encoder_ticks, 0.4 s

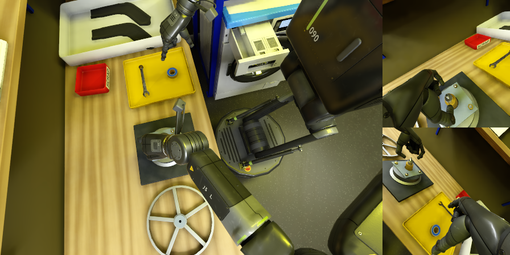R joints 73 75 -86 133 49 -58 53, 384 -249 188, 0 0 -100, 97 26 0, 72, tips 15 -12 123, 15 105 124, 6 43 75, -10 40 66, -22 39 60. L joints 84 34 -107 99 45 -41 84, 514 45 134, -3 -29 -96, -98 18 -2, 35, tips 15 -13 111, 15 -81 112, 6 -43 74, -10 -40 66, -22 -39 59. Torso joints 369. Base. Camera 412 222 710, -2 -31 -95, -97 23 -6
2882,2901,1067,3558,2607,1383,2654,72,15,-12,123,15,105,124,6,43,75,-10,40,66,-22,39,60,3004,2438,835,3179,2562,1577,2999,35,15,-13,111,15,-81,112,6,-43,74,-10,-40,66,-22,-39,59,369,0,0,2048

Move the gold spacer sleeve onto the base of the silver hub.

2882,2901,1067,3558,2607,1383,2654,72,15,-12,123,16,106,124,6,44,75,-10,40,66,-22,39,60,2990,2437,835,3170,2548,1585,3001,29,16,-18,109,16,-76,109,6,-43,74,-10,-40,65,-21,-39,59,369,0,0,2048
